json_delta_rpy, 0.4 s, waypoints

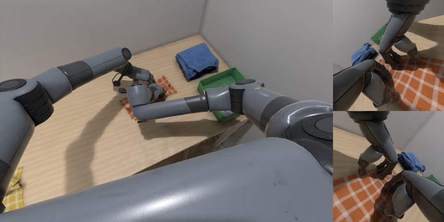R 515 -61 18, 1 -1 -100, 70 -71 1, 40, tips 17 19 124, 26 75 125, 6 75 125, -15 75 121. L 595 -31 20, 1 -2 -100, 8 100 -2, 38, tips 17 -20 123, 26 -74 125, 6 -74 125, -15 -74 121. Base. Camera 111 -17 667, 44 -12 -89, -26 -96 0

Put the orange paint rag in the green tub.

{"right": {"position": {"x": 0.1, "y": 0.0, "z": -2.2}, "thumb": {"thumb_x": 0.0, "thumb_y": -0.3, "thumb_z": 0.0}, "index": {"index_x": -0.2, "index_y": 0.1, "index_z": 0.0}, "middle": {"middle_x": 0.0, "middle_y": 0.1, "middle_z": 0.0}, "ring": {"ring_x": 0.2, "ring_y": 0.1, "ring_z": 0.0}}, "left": {"position": {"x": -0.5, "y": -0.2, "z": -2.0}, "thumb": {"thumb_x": 0.1, "thumb_y": 0.2, "thumb_z": 0.0}, "index": {"index_x": -0.4, "index_y": 0.5, "index_z": 0.1}, "middle": {"middle_x": 0.0, "middle_y": 0.4, "middle_z": -0.7}, "ring": {"ring_x": 0.1, "ring_y": -0.1, "ring_z": 0.0}}}
